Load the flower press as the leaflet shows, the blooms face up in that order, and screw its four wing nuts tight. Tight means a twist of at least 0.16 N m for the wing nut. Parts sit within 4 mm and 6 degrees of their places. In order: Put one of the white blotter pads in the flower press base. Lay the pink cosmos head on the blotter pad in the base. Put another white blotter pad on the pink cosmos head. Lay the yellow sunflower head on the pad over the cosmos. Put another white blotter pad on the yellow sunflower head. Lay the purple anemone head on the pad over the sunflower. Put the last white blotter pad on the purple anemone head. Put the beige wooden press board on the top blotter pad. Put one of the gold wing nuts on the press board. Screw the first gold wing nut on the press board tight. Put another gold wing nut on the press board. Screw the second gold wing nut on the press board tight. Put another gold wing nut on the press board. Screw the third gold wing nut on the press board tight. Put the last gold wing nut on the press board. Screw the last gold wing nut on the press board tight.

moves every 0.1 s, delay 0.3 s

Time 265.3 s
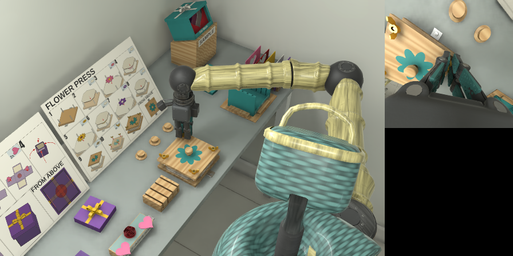C546 R495817555500600499525501597008e615756552

hold
hold
hold
hold
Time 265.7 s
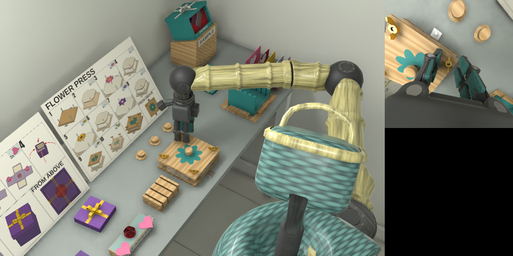C546 R495817555500600499525501597040e615756552

R500497500
R500487499
R500475499
R499464499
R499459500e498485499
R500462499e498487499
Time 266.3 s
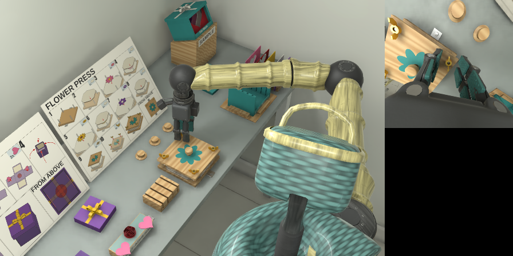C546 R495813555500600499525501597040e615754551

R500469499e498489499
R500478499
R499485500
hold
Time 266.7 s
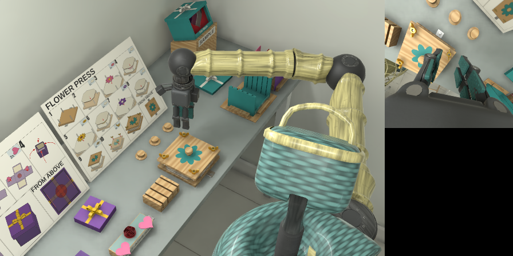C546 R495799555500600500525501597040e615749551

hold
hold
hold
hold
